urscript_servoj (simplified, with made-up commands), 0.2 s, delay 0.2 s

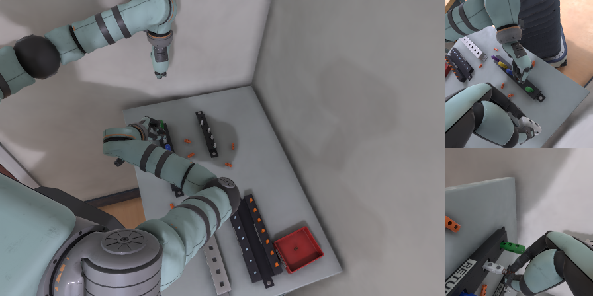R joints 57 24 -74 105 34 -112 68, 484 -33 66, 46 -54 -71, 76 65 0, 0, tips 13 29 104, 14 46 105, 5 36 61. L joints 87 12 -41 47 113 -132 -47, 590 30 209, 39 32 -86, 66 55 51, 4, tips 13 -28 104, 13 -51 106, 6 -38 53. Torso joints 237. Base. Camera 40 -359 865, 51 15 -85, 41 -91 9
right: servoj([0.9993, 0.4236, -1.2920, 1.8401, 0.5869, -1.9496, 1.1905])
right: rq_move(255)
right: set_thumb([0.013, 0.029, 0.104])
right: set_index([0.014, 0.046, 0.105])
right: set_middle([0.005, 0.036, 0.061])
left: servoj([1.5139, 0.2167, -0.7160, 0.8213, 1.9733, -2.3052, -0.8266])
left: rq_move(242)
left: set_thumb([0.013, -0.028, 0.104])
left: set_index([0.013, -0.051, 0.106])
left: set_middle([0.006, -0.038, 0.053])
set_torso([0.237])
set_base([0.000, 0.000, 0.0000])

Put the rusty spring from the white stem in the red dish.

right: servoj([0.9920, 0.4299, -1.2293, 1.8954, 0.6429, -2.0340, 1.1828])
right: set_thumb([0.013, 0.030, 0.104])
right: set_index([0.014, 0.045, 0.105])
left: rq_move(255)
left: set_thumb([0.013, -0.035, 0.102])
left: set_index([0.014, -0.043, 0.103])
set_base([0.000, 0.000, 0.0002])
